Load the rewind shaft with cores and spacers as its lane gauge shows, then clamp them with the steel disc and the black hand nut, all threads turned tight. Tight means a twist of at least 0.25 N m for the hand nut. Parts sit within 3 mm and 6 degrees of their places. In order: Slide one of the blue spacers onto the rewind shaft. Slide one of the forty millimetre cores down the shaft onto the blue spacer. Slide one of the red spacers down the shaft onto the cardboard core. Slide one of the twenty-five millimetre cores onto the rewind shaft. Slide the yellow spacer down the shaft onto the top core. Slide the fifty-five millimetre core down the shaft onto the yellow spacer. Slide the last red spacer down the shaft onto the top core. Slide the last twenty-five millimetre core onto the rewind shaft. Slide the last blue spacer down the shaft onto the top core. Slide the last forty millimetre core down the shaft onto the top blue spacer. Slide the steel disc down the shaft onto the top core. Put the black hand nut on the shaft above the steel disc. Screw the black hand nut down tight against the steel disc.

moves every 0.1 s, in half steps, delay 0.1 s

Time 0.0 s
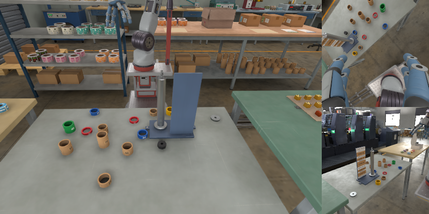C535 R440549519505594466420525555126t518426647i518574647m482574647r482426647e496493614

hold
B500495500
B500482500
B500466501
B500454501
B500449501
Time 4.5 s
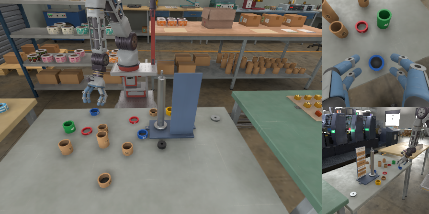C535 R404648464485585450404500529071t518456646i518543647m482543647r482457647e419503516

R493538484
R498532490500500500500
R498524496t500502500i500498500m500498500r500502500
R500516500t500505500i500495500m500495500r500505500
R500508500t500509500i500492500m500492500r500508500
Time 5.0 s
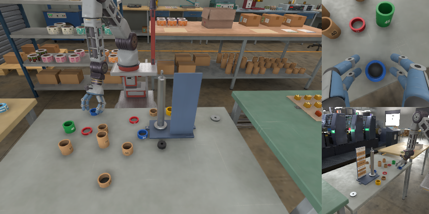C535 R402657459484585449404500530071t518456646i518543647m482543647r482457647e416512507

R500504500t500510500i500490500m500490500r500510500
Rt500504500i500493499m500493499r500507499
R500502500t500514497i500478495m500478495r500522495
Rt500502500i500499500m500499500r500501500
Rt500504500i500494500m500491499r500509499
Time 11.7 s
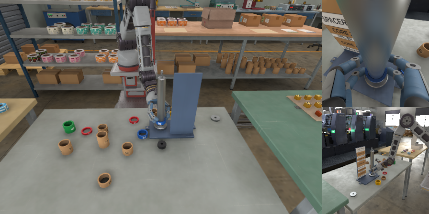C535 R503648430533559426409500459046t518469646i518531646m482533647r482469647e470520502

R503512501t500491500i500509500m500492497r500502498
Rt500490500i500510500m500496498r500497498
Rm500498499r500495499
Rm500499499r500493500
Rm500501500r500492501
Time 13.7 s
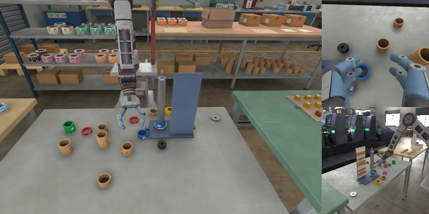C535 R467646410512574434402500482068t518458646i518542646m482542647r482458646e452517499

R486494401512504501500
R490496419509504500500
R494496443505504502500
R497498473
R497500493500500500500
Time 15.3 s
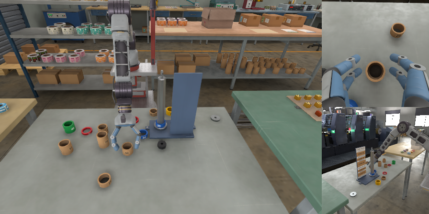C535 R465654386509580440401500486067t518458646i518541646m482542647r482458646e450534486

R501504502t500511500i500490500m500489500r500511500
Rt500506499i500491499m500491499r500509499
R500502500t500500501i500499500m500499500r500501500
Rt500501500i500499500m500499500r500499500
Rt500508499i500489498m500488498r500511498
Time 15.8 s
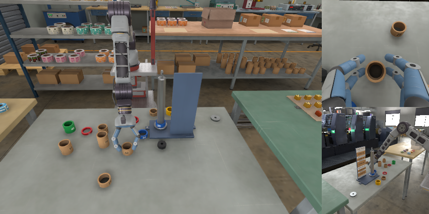C535 R465655387509580440401500486045t518469646i518530646m482532647r482469646e450534486

Rt500519494i500473492m500472491r500527492
R500498500t500523492i500467487m500465486r500535487
R500494500t500493502i500510502m500500501r500501500
R501482502i500522507m500501501r500501501
R503460503
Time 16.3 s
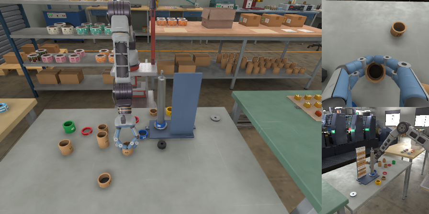C535 R465654386509580440401500486004t518486642i518506639m482529646r482470646e450534486

R509438509500498500500r500503500
R517416519
R525402526500496500500m500497499r500504499
R530398528500494500500
R532400532500494500500m500496499r500504499
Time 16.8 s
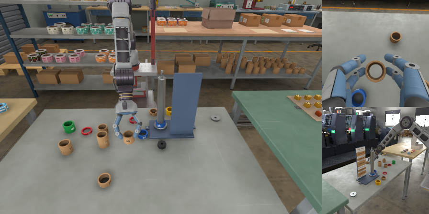C535 R468636390510579440401500484042t518471647i518529646m482531647r482469647e451521496

R532400532500494500500r500504499
R532400532502494499500r500505499
R533402534503494501500m500495499
R534400533500494500500
R534402533500494500500m500494499r500505499
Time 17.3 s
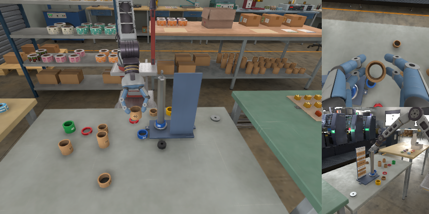C535 R476611398513580441402500479042t518471647i518529646m482531647r482470647e452505512

R535404535500492500500
R538404536500492500500m500494499r500506499
R541406538500492500500
R544412544500492500500m500493499
R548420553502490499500
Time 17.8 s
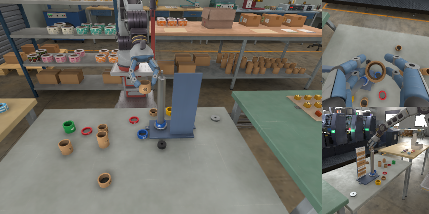C535 R487582410517579442404500472042t518471647i518529646m482531647r482470647e452495529

R554432561502488499500r500507499
R555452565500486500500m500493499
R549476561500488500500m500492499
R536492545500490500500
R519500522r500508499
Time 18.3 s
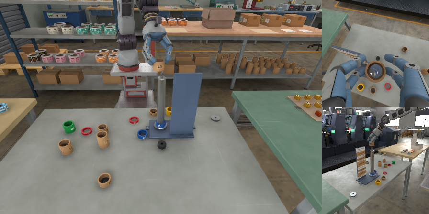C535 R501566426523579444408500462042t518471647i518529646m482530647r482470647e451488544

hold
Rm500492498r500509498
hold
Rm500491498
R500520500r500509498
R503546501499500498500
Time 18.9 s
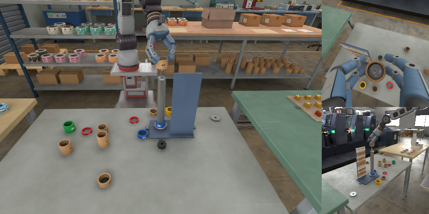C535 R503566429525579444409500460042t518471647i518529646m482530647r482470647e451488546

R502556499497500499500
R500548500
R500536500m500490498r500510498
R500530500
R501544502494500496500r500510497
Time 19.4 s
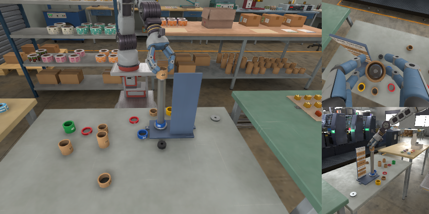C535 R503578429525579443408500460042t518471647i518529646m482530647r482470647e453489542

R499566503486500493500
R498588505476500491500r500510497
R499604507470498487500
R499610507473500488500m500489498
R500608504481500491500r500510498
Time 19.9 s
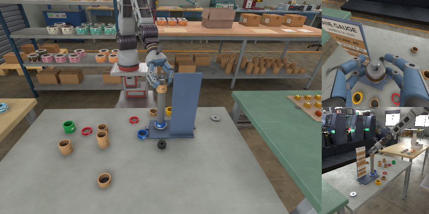C535 R503598429530567432409500459042t518471647i518529646m482530647r482470646e456492536

R501608502489500494500m500489497
R501610502m500488497r500510498
R501608502
R502604499r500510498
R502584499m500487497
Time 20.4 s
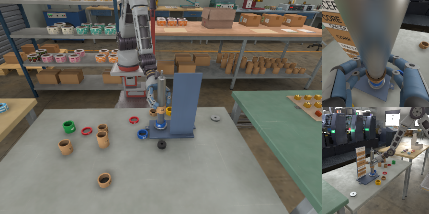C535 R503624430533559426408500460042t518471647i518529646m482531647r482471646e465506515

R503558501t500499500i500501500m500488497r500509498
R501530502t500495500i500505500m500492498r500505499
R500514500t500492500i500508500m500496498r500500499
Rt500490500i500510500m500500499r500495500
Rt500492500i500508500m500503499r500492500
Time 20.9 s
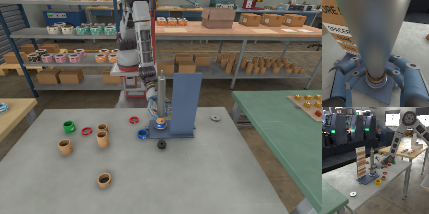C535 R503641430533559426408500460048t518468647i518531646m482531647r482471646e469516506

Rm500504500r500491501
Rm500505500r500492501
Rm500506501r500495500
Rm500505501
R497498508t500499500i500502500m500505501r500498500
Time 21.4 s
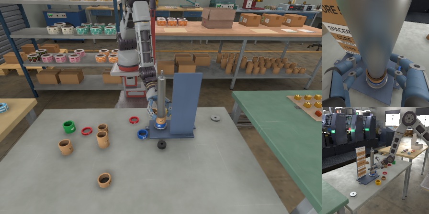C535 R503641430533559426409500460066t518459647i518540646m482537646r482460647e469516506

R486494528t500497500i500503500m500505500r500497500
R470490546503502501500i500503500r500497500
R446496555511506504500
R424504551519510507500
R412516537524514509500
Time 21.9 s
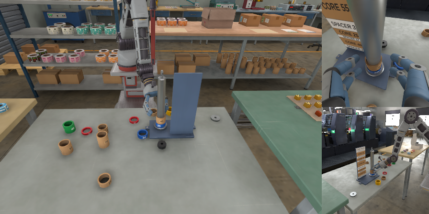C535 R496640439530561427408500462071t518456647i518543646m482543647r482457647e466511509

R408526524528516509500
R407536513530518508500
R415540505528518509500
R430538501523514507500
R449528499517510503500
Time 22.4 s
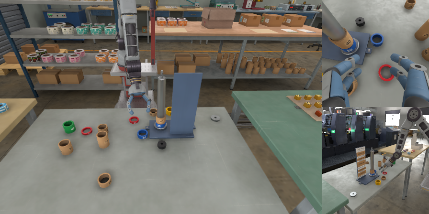C535 R471648445515580442403500476072t518456647i518543646m482544647r482456647e455508509

R475514498508506503500
hold
hold
hold
R499516494
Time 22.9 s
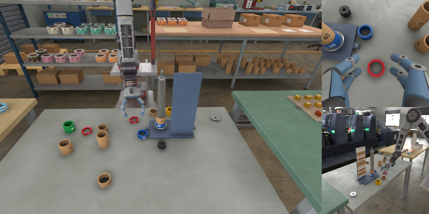C535 R464652445511584447402500480072t518456647i518543646m482544647r482456647e452510507

R500532491
R501534493
R501526497
R499518498
R500510500
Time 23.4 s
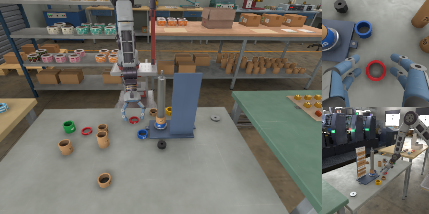C535 R465658443510584447402500480072t518456647i518543646m482544647r482456647e453515501

R500504500
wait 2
Rt500504500i500496500m500496500r500504500
R500500500t500507500i500493500m500493500r500507500
Rt500510500i500490500m500490500r500511500
Rt500503500i500499500m500498500r500502500
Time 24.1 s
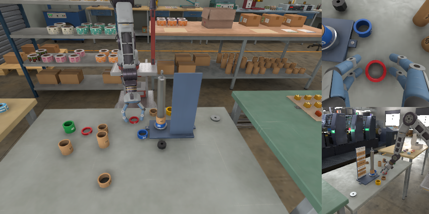C535 R465660443510584447402500480062t518461647i518539647m482540646r482461646e453516501

Rt500509498i500487498m500487498r500513498
Rt500520495i500471492m500471492r500529492
Rt500531490i500457483m500457484r500543484
Rt500522492i500468487m500461485r500539485
R500496500t500485505i500521507m500499501r500500501
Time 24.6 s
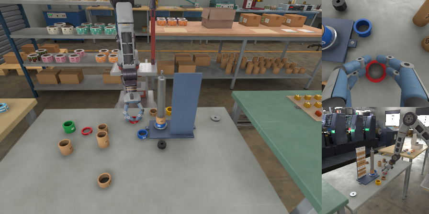C535 R465660443510584447402500480000t518489640i518503636m482532646r482469645e453516501

R500488500
R503470501m500498501r500500501
R505450502502498499500
R515424504500496500500m500496500r500502500
R520406506500496500500m500496500r500503500
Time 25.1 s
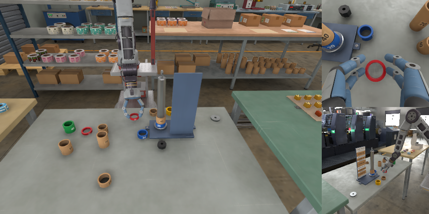C535 R465651444511584447402500479045t518470646i518530646m482533647r482467647e452511505

R527398507500494500500m500496500r500504500
R528400505500494500500
R530400504500494500500m500495499r500505499
R530400504500494500500
R532398503500492500500r500505499
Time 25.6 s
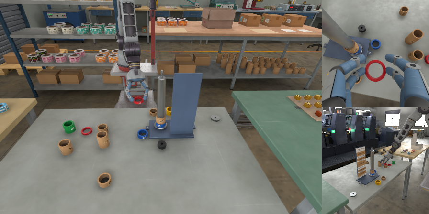C535 R473624446514584448403500474045t518469646i518530646m482533647r482467647e450495528

R533400501500492500500m500495499r500506499
R536402497500494500500m500494499
R537402494500494500500
R539402489500492500500m500494498
R542406486502492499500r500507498
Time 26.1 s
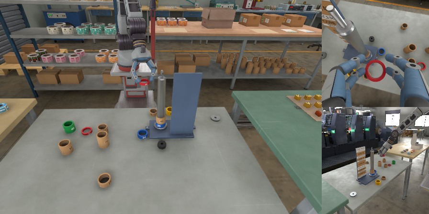C535 R481599445517584448405500469045t518469646i518530646m482532647r482467647e448487547

R545410478500492500500m500493498
R550414471500494500500r500508498
R555428456500494500500
R558444443500494500500r500508499
R551470442500494500500m500492499
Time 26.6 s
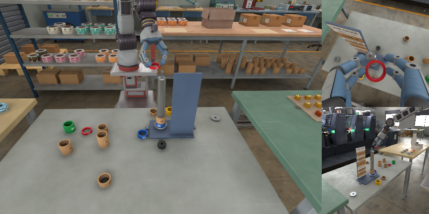C535 R495575439520584450407500462045t518469646i518530646m482532646r482468646e449486550

R537492451
R520502471
R507500490m500491499r500509499
hold
hold
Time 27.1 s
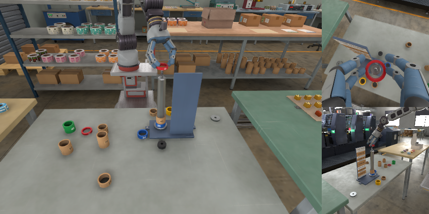C535 R503572429522584451408500460045t518469646i518530646m482532647r482468647e453490541

Rm500490498
Rr500510498
R501514502497500499500
R500540504492498497500m500490498
R501552506491498495500m500489498
R500546504
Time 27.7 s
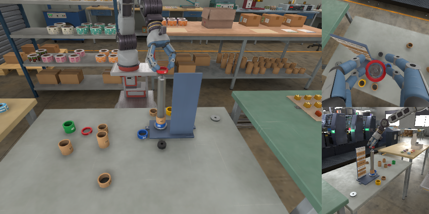C535 R503576429523583449409500459045t518469646i518530646m482532647r482468647e453490541

R501536502
R500532500r500511498
R500532500496500500500
R499540503489500496500m500488497
R500552504483500490500
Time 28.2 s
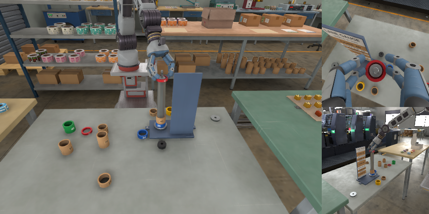C535 R503587429524580445409500459045t518469646i518530646m482532647r482468647e454491539

R498566505473500488500r500511498
R499578507468500488500
R500584509470500487500m500487497
R501592506477500488500
R500600504
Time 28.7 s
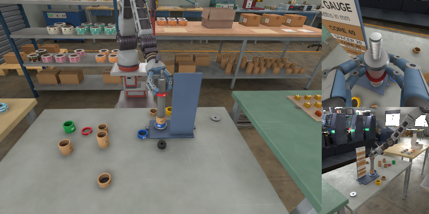C535 R503606430532561428409500459045t518469646i518530646m482533646r482469647e458494532

R501606502m500485497
R501604502
R501590502r500511497
R503564501m500484497
R503538501t500496500i500504500m500487498r500506498
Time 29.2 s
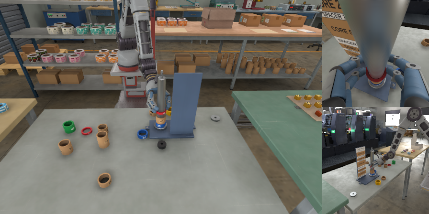C535 R503632430533559426409500460045t518469646i518530646m482533647r482469647e466508513

R501518502t500492500i500508500m500491498r500501498
Rt500490500i500510500m500496499r500496499
Rt500491500i500509500m500499499r500493500
R502500499t500495500m500500499r500492500
Rm500502499r500492501
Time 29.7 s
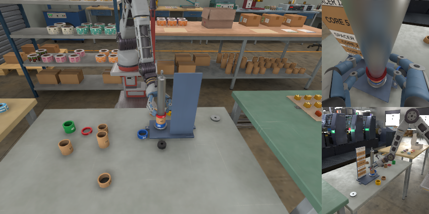C535 R503636431533559426409500460067t518458647i518541646m482535646r482465646e468512510

Rm500502500r500494501
Rm500503500
Rm500505500
Rm500505500r500499500
R501498497m500504501
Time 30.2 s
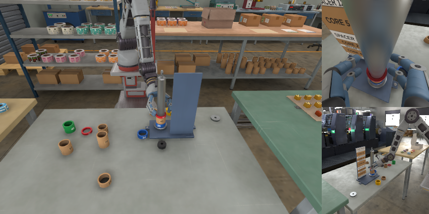C535 R503636431533559426409500459069t518457647i518542646m482539646r482458647e468512510

hold
R500500500
hold
R499500503
R491496519
R483494540503500501500
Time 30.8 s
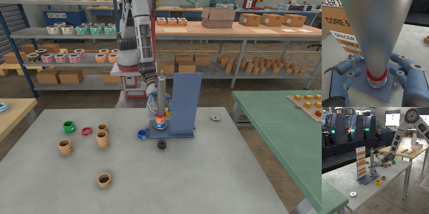C535 R503635431533559426409500460069t518457647i518542646m482543647r482457647e468512510

R477504561508498503500
R475516572516498506500
R475526572522500510500
R479536566528498514500t500501500i500499500m500499500r500501500
R481542561530498513500
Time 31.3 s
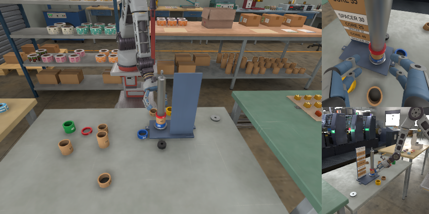C535 R496639449530570435409500459069t518457647i518542646m482543647r482457647e466506515

R484540558529498511500
R486534548525498511500
R490524535517498510500
R496512520509500505500
R499504507
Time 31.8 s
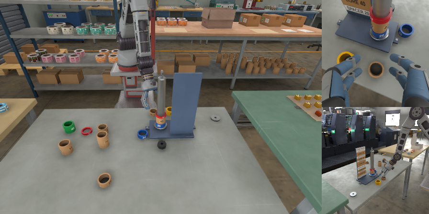C535 R492649462523584451410500457068t518458647i518542646m482542647r482458647e466505517

hold
hold
R500516496
R501532493
R501534493
R502526495
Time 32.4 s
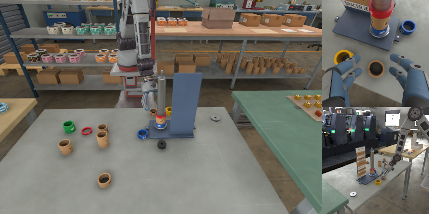C535 R492652461523585452409500457068t518458647i518542646m482542647r482458647e467508514

R501522497
R500518500t500502500i500498500m500498500r500502500
R500512500t500505500i500495500m500495500r500505500
R500508500t500508500i500492500m500492500r500508500
R500506500t500510500i500489500m500490500r500510500
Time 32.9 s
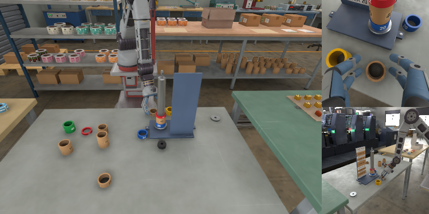C535 R492658461523585452409500457064t518460647i518540646m482540647r482460647e469513509

Rt500504499i500495499m500494499r500506499
Rt500514497i500480496m500479495r500520495
Rt500502500i500499500m500498500r500502500
Rt500502500i500497500m500494499r500506499
Rt500496502i500506502m500498501r500502501
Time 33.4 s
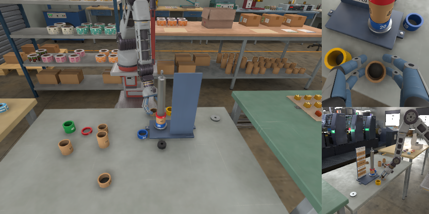C535 R492659461523585452409500457033t518475645i518523645m482531646r482469646e470513509

hold
R500496500m500497500r500503501
R500488500r500504500
R500470500m500496499
R501450497r500505499
